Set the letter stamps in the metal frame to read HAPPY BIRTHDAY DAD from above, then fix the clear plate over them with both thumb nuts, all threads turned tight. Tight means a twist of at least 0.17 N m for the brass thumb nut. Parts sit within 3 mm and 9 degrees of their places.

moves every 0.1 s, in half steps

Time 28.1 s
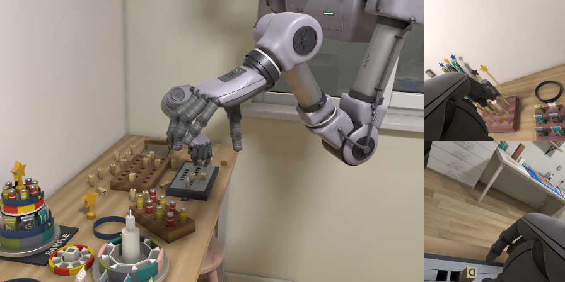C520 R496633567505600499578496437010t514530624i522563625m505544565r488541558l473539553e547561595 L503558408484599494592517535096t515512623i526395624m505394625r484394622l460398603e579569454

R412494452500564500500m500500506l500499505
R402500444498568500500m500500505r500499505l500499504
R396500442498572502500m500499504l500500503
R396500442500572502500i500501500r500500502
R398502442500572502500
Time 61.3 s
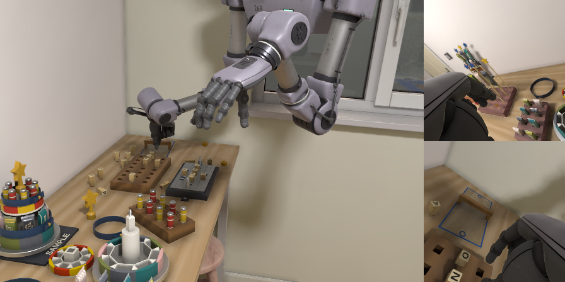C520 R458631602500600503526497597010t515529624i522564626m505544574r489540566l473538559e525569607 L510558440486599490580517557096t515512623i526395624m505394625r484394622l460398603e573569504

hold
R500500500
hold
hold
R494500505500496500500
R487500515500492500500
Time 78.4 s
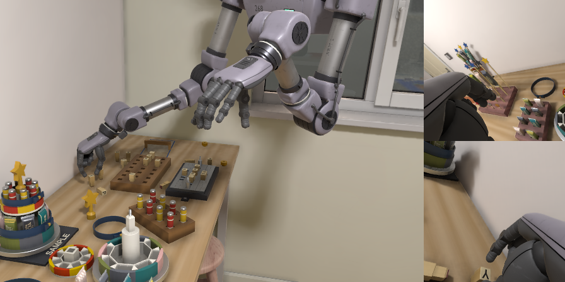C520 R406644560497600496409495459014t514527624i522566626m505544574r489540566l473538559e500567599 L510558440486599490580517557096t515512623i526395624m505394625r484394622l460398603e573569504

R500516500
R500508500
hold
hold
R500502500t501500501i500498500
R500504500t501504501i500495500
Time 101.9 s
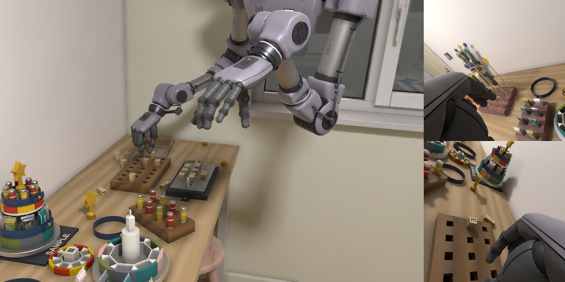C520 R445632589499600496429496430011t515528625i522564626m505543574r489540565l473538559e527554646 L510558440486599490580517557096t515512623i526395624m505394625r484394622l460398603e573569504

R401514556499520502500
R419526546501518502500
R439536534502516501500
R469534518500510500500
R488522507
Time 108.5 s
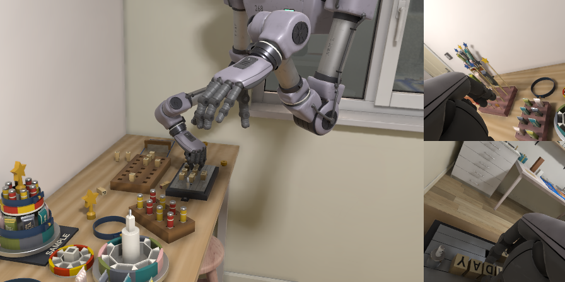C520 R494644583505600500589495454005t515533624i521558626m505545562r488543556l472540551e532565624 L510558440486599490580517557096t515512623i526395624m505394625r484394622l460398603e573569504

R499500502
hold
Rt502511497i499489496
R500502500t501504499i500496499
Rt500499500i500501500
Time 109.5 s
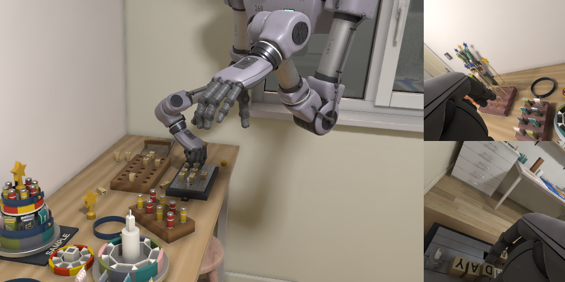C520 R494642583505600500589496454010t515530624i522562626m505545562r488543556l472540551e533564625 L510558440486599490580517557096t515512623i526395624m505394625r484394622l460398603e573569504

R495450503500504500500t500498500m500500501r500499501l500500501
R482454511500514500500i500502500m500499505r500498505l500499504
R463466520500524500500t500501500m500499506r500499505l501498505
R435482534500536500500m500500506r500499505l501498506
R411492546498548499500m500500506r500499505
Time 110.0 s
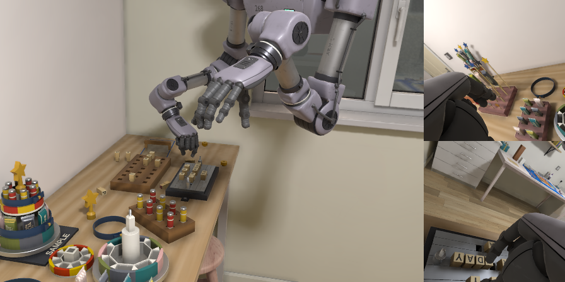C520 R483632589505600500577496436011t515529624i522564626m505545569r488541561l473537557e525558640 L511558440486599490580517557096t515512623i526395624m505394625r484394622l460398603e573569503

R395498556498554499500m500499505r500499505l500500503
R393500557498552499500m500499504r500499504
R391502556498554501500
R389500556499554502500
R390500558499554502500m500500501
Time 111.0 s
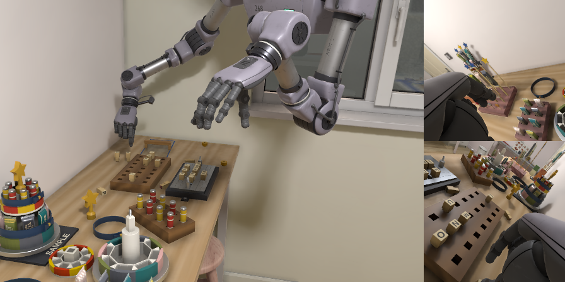C520 R427636618502600495490495401011t515529624i522564626m505544574r489540566l473538559e491541653 L510558440486599490580517557096t515512623i526395624m505394625r484394622l460398603e573569504

R470534516501522502500
R488522507501510502500
R498510501
R500504500
hold
hold
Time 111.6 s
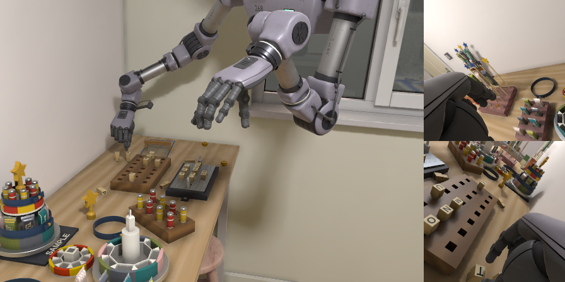C520 R424640619501600495483495402011t515529624i522564626m505544574r489540566l473538559e489544648 L510558440486599490580517557096t515512623i526395624m505394625r484394622l460398603e573569504

R498494506
R493484510
R485470521
R482460526
R484466524
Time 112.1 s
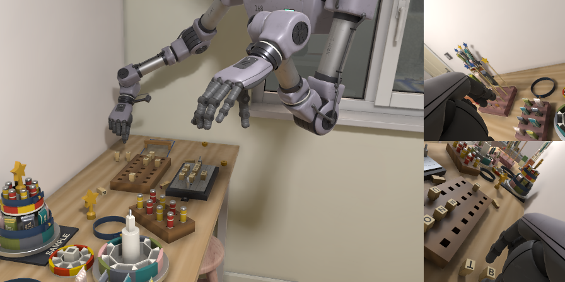C520 R421633624500600495483495402011t515529624i522564626m505544574r489540566l473538559e487539652 L510558440486599490580517557096t515512623i526395624m505394625r484394622l460398603e573569503

R490478514
R497492503
hold
R500500500
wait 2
R502500499
R503500497
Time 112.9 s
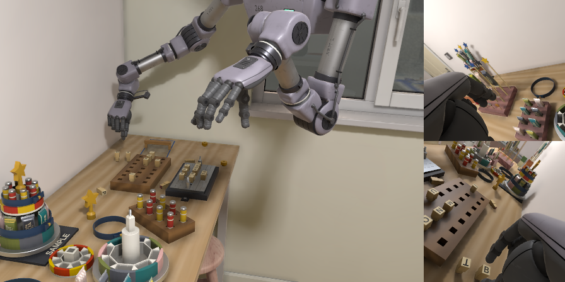C520 R421631625500600495483495402011t515529624i522564626m505544574r489540566l473538559e486537654 L510558440486599490580517557096t515512623i526395624m505394625r484394622l460398603e573569504

R507500492
R511502485500502500500
R514506481
R514514481
R512530483
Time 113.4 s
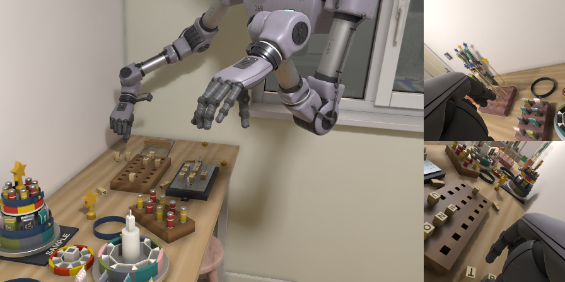C520 R424634621500600495482495402011t515529624i522564626m505544574r489540566l473538559e489538654 L510558440486599490580517557096t515512623i526395624m505394625r484394622l460398603e573569504

R508540488
R505534491
R501520496
hold
hold
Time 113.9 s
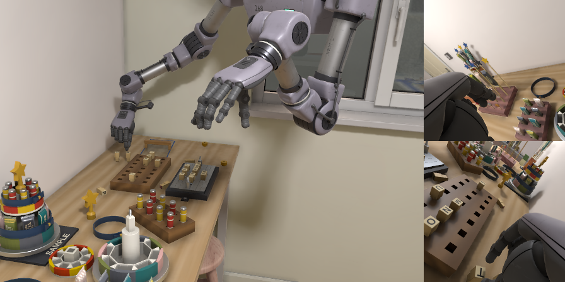C520 R425640619500600495482495402011t515529624i522564626m505544574r489540566l473538559e489544649 L510558440486599490580517557096t515512623i526395624m505394625r484394622l460398603e573569504

R499500502
R499502502501500498500
hold
hold
R499492504
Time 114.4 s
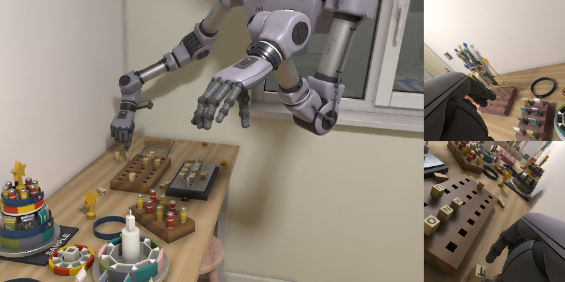C520 R425640619501600495482495402011t515529624i522564626m505544574r489540566l473538559e489544648 L510558440486599490580517557096t515512623i526395624m505394625r484394622l460398603e573569504

R493484510
R485470521
R482460526
R484466524
R490478514
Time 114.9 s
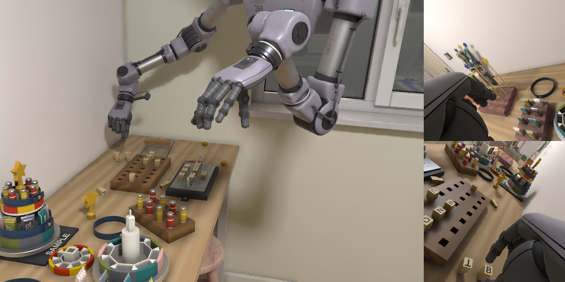C520 R421632625501600495482495402011t515529624i522564626m505544574r489540566l473538559e487538653 L510558440486599490580517557096t515512623i526395624m505394625r484394622l460398603e573569504

R496490505
hold
hold
hold
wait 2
R502500499
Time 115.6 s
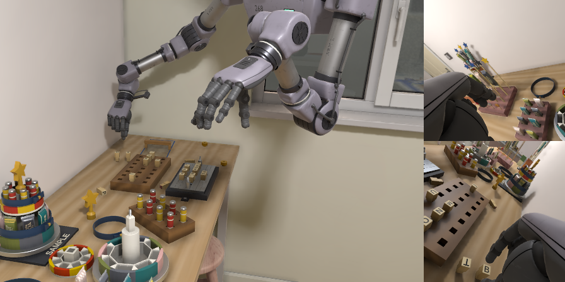C520 R421631625501600495482495402011t515529624i522564626m505544574r489540566l473538559e486537654 L510558440486599490580517557096t515512623i526395624m505394625r484394622l460398603e573569504

R503500497
R507500492
R509502484
R512508481
R514516481
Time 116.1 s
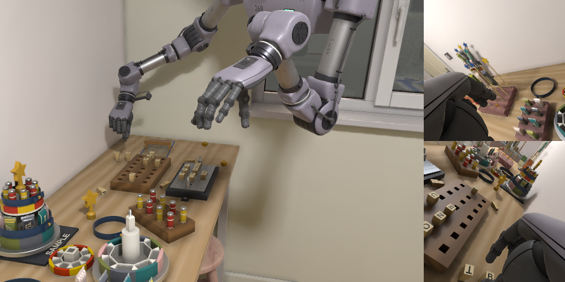C520 R423633622501600495482495402011t515529624i522564626m505544574r489540566l473538559e488537654 L510558440486599490580517557096t515512623i526395624m505394625r484394622l460398603e573569504

R512530483
R508540488499500502500
R505534491
R503520497
hold
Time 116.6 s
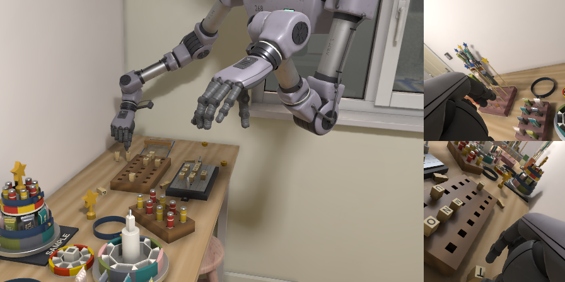C520 R425640619501600495482495402011t515529624i522564626m505544574r489540566l473538559e489544649 L510558440486599490580517557096t515512623i526395624m505394625r484394622l460398603e573569504

hold
R499500502
hold
hold
R497494503
R493484510
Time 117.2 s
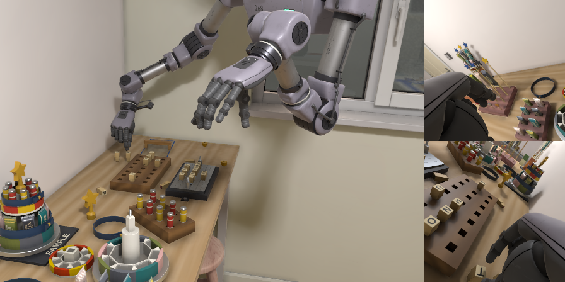C520 R424640619501600495482495402011t515529624i522564626m505544574r489540566l473538559e489543649 L510558440486599490580517557096t515512623i526395624m505394625r484394622l460398603e573569504

R485470521
R481460528
R483466522
R491478514
hold
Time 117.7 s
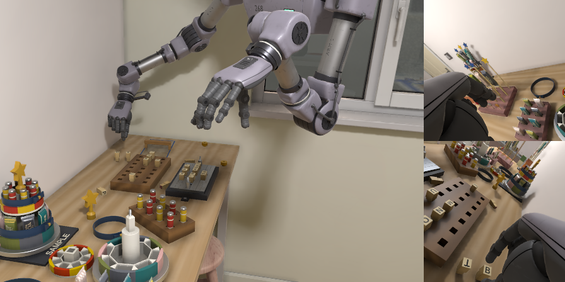C520 R421632625501600495482495402011t515529624i522564626m505544574r489540566l473538559e487537654 L510558440486599490580517557096t515512623i526395624m505394625r484394622l460398603e573569504

R499498502
R498500499
hold
R500500500
R502500499
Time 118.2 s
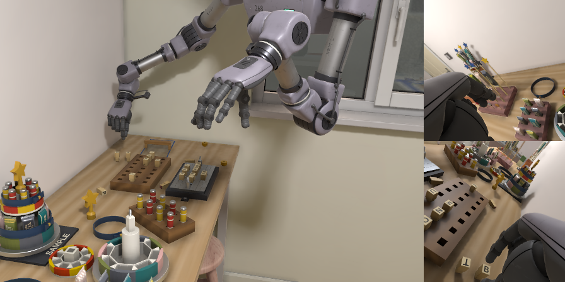C520 R421631625501600495482495402011t515529624i522564626m505544574r489540566l473538559e487537654 L510558440486599490580517557096t515512623i526395624m505394625r484394622l460398603e573569504

R504500495
R505500491
R509502486
R514508481
R514516481
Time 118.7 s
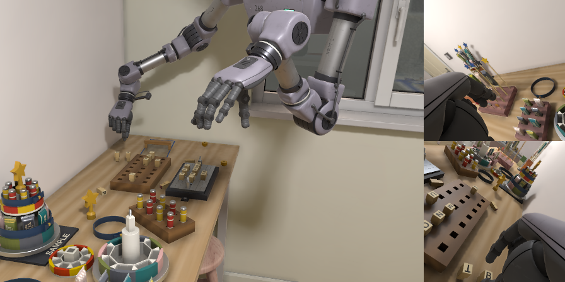C520 R423632622501600495482495402011t515529624i522564626m505544574r489540566l473538559e488537655 L510558440486599490580517557096t515512623i526395624m505394625r484394622l460398603e573569504

R512530483
R506540487
R505534491
R503520497
hold
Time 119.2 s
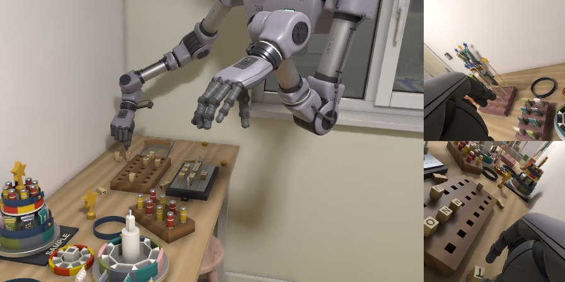C520 R425640619501600495482495402011t515529624i522564626m505544574r489540566l473538559e489544649 L510558440486599490580517557096t515512623i526395624m505394625r484394622l460398603e573569504

R500502500
hold
hold
R496494505
R492484512
R485468521
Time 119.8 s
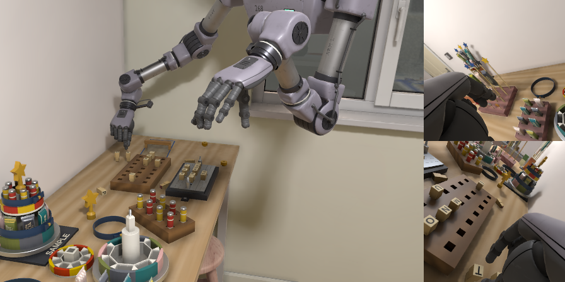C520 R424639620500600495482495402011t515529624i522564626m505544574r489540566l473538559e489543649 L510558440486599490580517557096t515512623i526395624m505394625r484394622l460398603e573569504

R484460526
R484466524
R489478515
hold
hold
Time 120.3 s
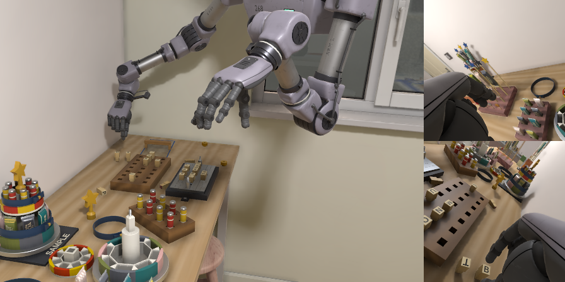C520 R420631625500600495482495402011t515529624i522564626m505544574r489540566l473538559e487537654 L510558440486599490580517557096t515512623i526395624m505394625r484394622l460398603e573569504

R500500500
hold
R500500500
R501500498
R503500497
R507500492
R510502486
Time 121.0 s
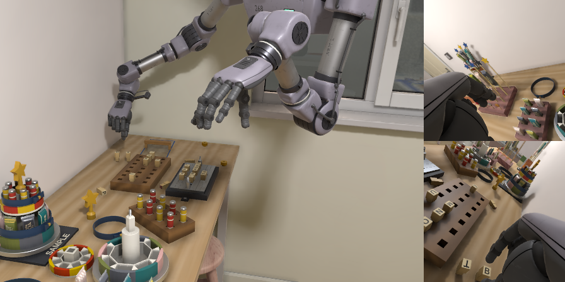C520 R421631624501600495482495402011t515529624i522564626m505544574r489540566l473538559e487537654 L510558440486599490580517557096t515512623i526395624m505394625r484394622l460398603e573569504

R514508481
R514516481
R512528483
R508538488
R507534492
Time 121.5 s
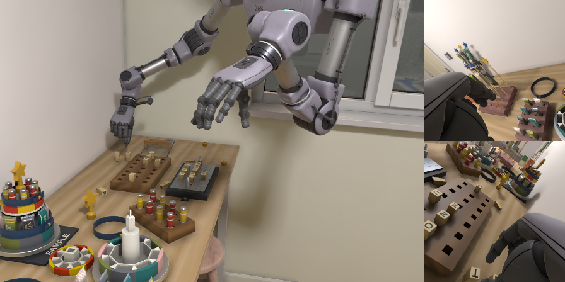C520 R424637620501600495482495402011t515529624i522564626m505544574r489540566l473538559e490542651 L510558440486599490580517557096t515512623i526395624m505394625r484394622l460398603e573569504

R503522497502500499500
R500508500
R498502499500500500500
hold
hold
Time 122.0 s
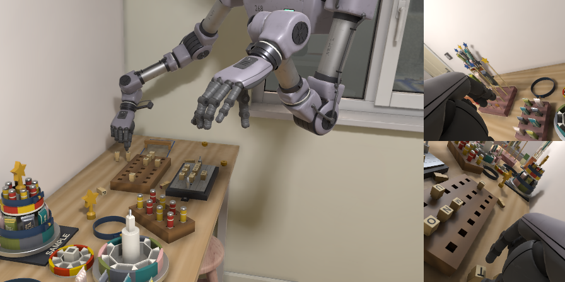C520 R425640619501600495482495402011t515529624i522564626m505544574r489540566l473538559e489544648 L510558440486599490580517557096t515512623i526395624m505394625r484394622l460398603e573569504

R498492506
R492484512
R485470523
R482460526
R485466523
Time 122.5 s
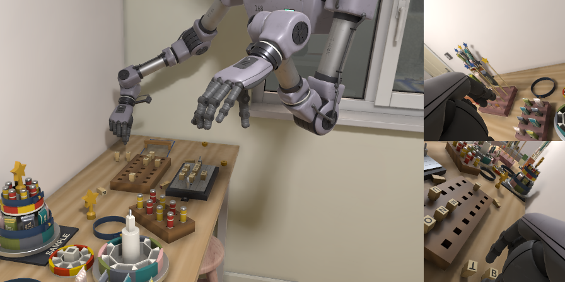C520 R422634623501600495482496402011t515529624i522564626m505544574r489540566l473538559e488539652 L510558440486599490580517557096t515512623i526395624m505394625r484394622l460398603e573569503

R490478514
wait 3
R500500500
hold
hold
R502500499
